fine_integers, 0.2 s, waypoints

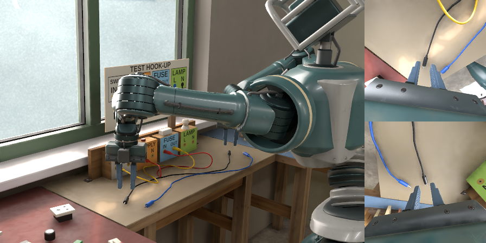R 460 -258 55, 18 -25 -95, 83 56 0, 26. L 450 301 54, -3 3 -100, -81 -58 0, 26. Base. Camera -407 1124 554, 60 -76 -25, -78 -63 3
46020,-25823,5477,13359,25243,-2075,2630,45045,30080,5376,-27798,14259,630,2577,0,0,0

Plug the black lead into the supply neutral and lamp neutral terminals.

46156,-25936,3157,13192,25306,-2008,2630,44982,29942,3055,-27798,14262,658,2577,-7,-1,0
